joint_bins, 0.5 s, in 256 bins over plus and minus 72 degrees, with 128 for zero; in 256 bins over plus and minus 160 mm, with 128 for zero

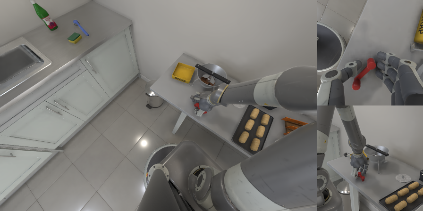R joints -17 17 17 136 17 16 -25, 396 272 882, 12 27 -95, 81 52 25, 42, tips 0 -35 175, 30 27 178, 0 31 178, -30 28 178. Torso joints 729. Camera -19 202 1576, 29 32 -90, 74 -67 0

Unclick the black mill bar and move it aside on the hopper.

118 113 118 116 104 163 145 66 128 140 127 128 128 128 128 128 128 128 128 128 128
